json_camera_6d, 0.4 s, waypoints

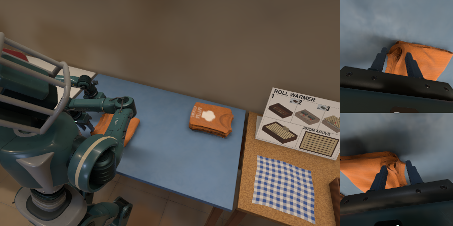R -438 83 1201, 21 58 78, -95 -8 31, 44. L -394 -24 1305, 21 64 74, 94 7 -33, 44. Base. Camera 1808, 4 -68 -73
{"right": {"position": [-0.438, 0.083, 1.201], "rotation": [-0.242, 0.807, -0.539, -0.948, -0.079, 0.307], "gripper": 0.044}, "left": {"position": [-0.394, -0.024, 1.305], "rotation": [0.261, -0.764, 0.590, 0.941, 0.065, -0.331], "gripper": 0.044}, "base": [0.000, 0.000, 0.000]}

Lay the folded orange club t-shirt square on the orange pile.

{"right": {"position": [-0.437, 0.076, 1.194], "rotation": [-0.242, 0.808, -0.537, -0.948, -0.080, 0.307], "gripper": 0.044}, "left": {"position": [-0.393, -0.031, 1.298], "rotation": [0.260, -0.763, 0.592, 0.942, 0.065, -0.329], "gripper": 0.044}, "base": [0.000, 0.000, 0.000]}
